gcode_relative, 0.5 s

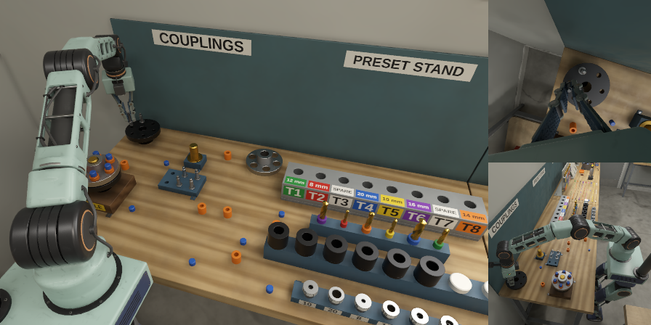R 677 298 107, 12 7 -99, 52 -85 0, 10. Base. Camera -225 -414 797, 72 21 -66, 28 -96 -1

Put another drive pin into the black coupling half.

G91 G1 X0.3 Y0.2 Z-2.5 A0.0 B0.0 C0.0 S0.0
